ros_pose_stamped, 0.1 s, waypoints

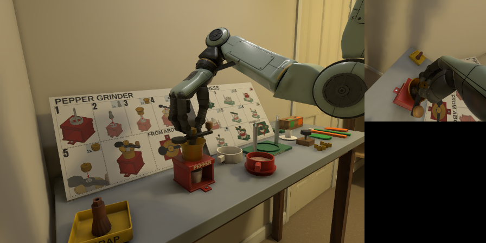R 480 148 1023, -1 0 -100, 6 100 0, 15, tips 20 39 148, 32 73 150, 9 74 149, -14 48 75. Camera 40 459 1152, 83 -53 -20, -54 -84 -5
pose: {position: {x: 0.4802, y: 0.1482, z: 1.0227}, orientation: {x: -0.032, y: -0.999, z: 0.001, w: 0.004}}
gripper: {position: 0.0153}
thumb: {thumb_x: 0.0199, thumb_y: 0.0389, thumb_z: 0.1479}
index: {index_x: 0.0324, index_y: 0.0729, index_z: 0.1498}
middle: {middle_x: 0.0087, middle_y: 0.0737, middle_z: 0.1488}
ring: {ring_x: -0.0136, ring_y: 0.0485, ring_z: 0.0747}

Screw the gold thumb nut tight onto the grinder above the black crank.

pose: {position: {x: 0.4794, y: 0.1492, z: 1.0234}, orientation: {x: -0.279, y: -0.960, z: 0.001, w: 0.001}}
gripper: {position: 0.0012}
thumb: {thumb_x: 0.0233, thumb_y: 0.0707, thumb_z: 0.1350}
index: {index_x: 0.0280, index_y: 0.0551, index_z: 0.1435}
middle: {middle_x: 0.0070, middle_y: 0.0595, middle_z: 0.1423}
ring: {ring_x: -0.0136, ring_y: 0.0495, ring_z: 0.0706}
